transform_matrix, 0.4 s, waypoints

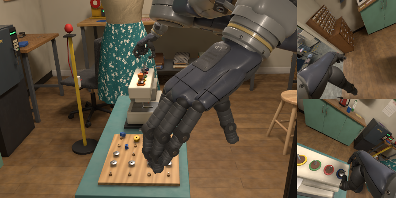R 443 -666 258, 3 13 -99, 97 -26 0, 24, tips 17 19 107, 16 74 108, 7 43 71, -10 40 61, -21 39 56. L 379 469 451, 0 0 -100, -96 -29 0, 96, tips 15 12 123, 21 -106 124, 4 -106 125, -13 -107 122, -28 -104 102. Base. Camera 437 805 661, 0 -92 -39, -100 2 -4
right matrix: 0.254 0.967 0.035 0.443 0.958 -0.256 0.126 -0.666 0.131 0.001 -0.991 0.258; gripper: 0.024; thumb: 0.017 0.019 0.107; index: 0.016 0.074 0.108; middle: 0.007 0.043 0.071; ring: -0.010 0.040 0.061; little: -0.021 0.039 0.056
left matrix: 0.293 -0.956 -0.001 0.379 -0.956 -0.293 -0.001 0.469 0.001 0.001 -1.000 0.451; gripper: 0.096; thumb: 0.015 0.012 0.123; index: 0.021 -0.106 0.124; middle: 0.004 -0.106 0.125; ring: -0.013 -0.107 0.122; little: -0.028 -0.104 0.102
base: 0.000 0.000 0.000

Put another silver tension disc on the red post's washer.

right matrix: 0.162 0.987 0.016 0.438 0.978 -0.163 0.129 -0.504 0.130 -0.006 -0.991 0.275; gripper: 0.025; index: 0.017 0.074 0.108; middle: 0.006 0.044 0.074; ring: -0.010 0.040 0.066; little: -0.022 0.039 0.059
left matrix: 0.293 -0.956 -0.001 0.379 -0.956 -0.293 -0.003 0.469 0.002 0.001 -1.000 0.451
